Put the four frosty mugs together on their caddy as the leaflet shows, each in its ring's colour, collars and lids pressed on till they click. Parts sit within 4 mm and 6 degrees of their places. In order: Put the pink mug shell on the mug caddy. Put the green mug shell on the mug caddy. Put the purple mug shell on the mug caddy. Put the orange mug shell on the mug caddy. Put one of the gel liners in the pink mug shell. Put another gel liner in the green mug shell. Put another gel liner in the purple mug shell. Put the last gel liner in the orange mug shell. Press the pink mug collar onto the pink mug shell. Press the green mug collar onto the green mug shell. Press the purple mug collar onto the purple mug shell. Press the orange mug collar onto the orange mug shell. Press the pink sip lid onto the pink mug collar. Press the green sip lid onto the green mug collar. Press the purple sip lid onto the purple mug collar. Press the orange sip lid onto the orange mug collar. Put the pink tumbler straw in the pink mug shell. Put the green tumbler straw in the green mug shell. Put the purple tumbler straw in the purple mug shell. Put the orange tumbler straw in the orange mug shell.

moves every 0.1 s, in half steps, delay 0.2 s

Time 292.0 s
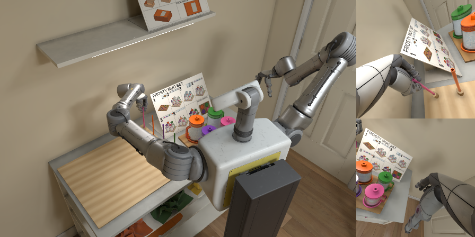C540 R616731591500600500458500591104t509490633i525612635m507613635r489613631e657627505 L446780605502600503450503414001t517460634i526441635m507444635r489456571e435712497

Lt500498499r500500498
Lt500496499i499502499m500503499r500500497
Lr500500497
Lr500499497
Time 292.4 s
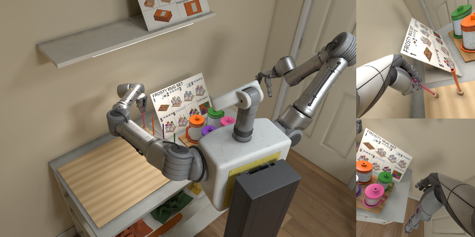C540 R616731591500600500458500591104t509490633i525612635m507613635r489613631e657627505 L446780605502600503450503414000t517459634i526442635m507445635r489456570e435712497

hold
hold
L500476497
L500454497
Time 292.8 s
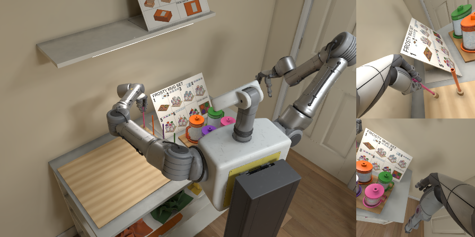C540 R616731591500600500458500591104t509490633i525612635m507613635r489613631e657627505 L446780605502600503450503414000t517458634i526443636m507446635r489456567e435712497

L501440496
L502438494
L506432495e497462500
L513428495e499456502
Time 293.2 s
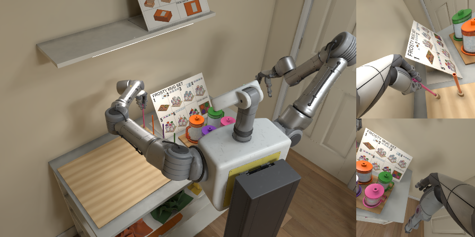C540 R616731591500600500458500591104t509490633i525612635m507613635r489613631e657627505 L446771605502600503450503414000t517458634i526443636m507446635r489455566e433707496

L529414493500502500500
L544408489500506500500
L555406487500508500500
L562410488500508500500
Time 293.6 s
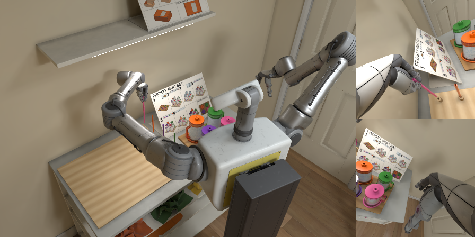C540 R616731591500600500458500591104t509490633i525612635m507613635r489613631e658627505 L450757605501600503450503414000t517458634i526443636m507446635r489455566e432699495

L577424488498508499500e516456509
L588444486500510497500e518460513
L599464484501510498500e516476511
L605478483500510500500e520486514
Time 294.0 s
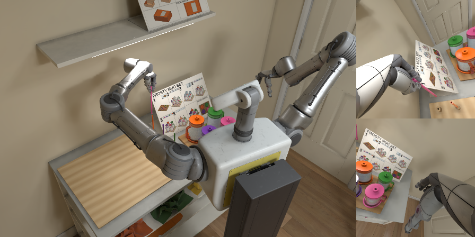C540 R616731591500600500458500591104t509490633i525612635m507613635r489613631e657627505 L463739603501600503445503417000t517458634i526443636m507446635r489455566e432689495

L607488482498510499500e527492524
L609490481498512499500e530490523
L609488481501512498500
L609490481501512498500
